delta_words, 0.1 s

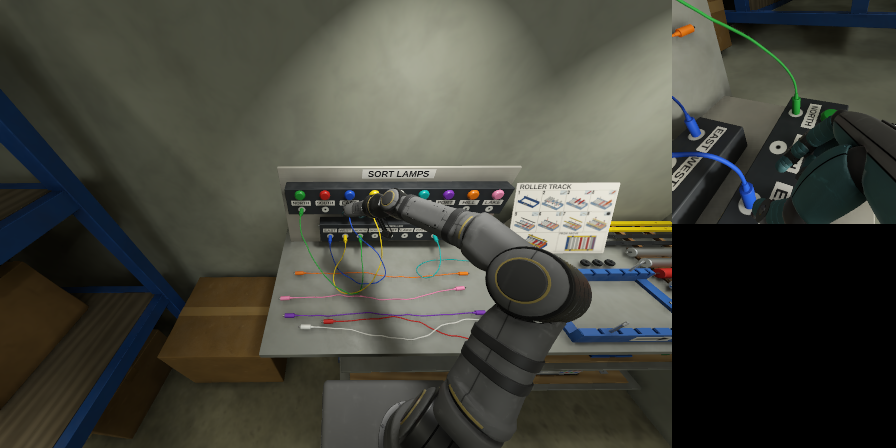R 59 472 584, 8 71 70, -99 0 11, 17, tips 12 19 104, 12 60 105, 5 37 62. Base. Head 0 42. Camera 741, 0 66 75, 100 0 0

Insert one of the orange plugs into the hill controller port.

R right 15 up 3 near 1 cw 12t500500500i500499500m500499500
